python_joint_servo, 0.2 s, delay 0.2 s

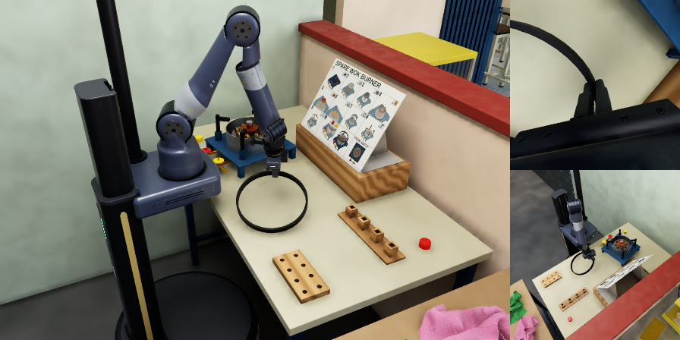R joints 28 41 119 52 26 -41, 374 -78 94, 20 28 -94, 54 77 35, 7. Torso joints 583. Base. Camera -318 -1274 965, 39 76 -53, 88 -47 -2
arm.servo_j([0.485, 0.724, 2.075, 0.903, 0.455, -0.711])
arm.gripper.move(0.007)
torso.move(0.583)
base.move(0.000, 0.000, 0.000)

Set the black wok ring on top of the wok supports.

arm.servo_j([0.781, 0.628, 2.080, 0.937, 0.806, -0.952])
arm.gripper.move(0.000)
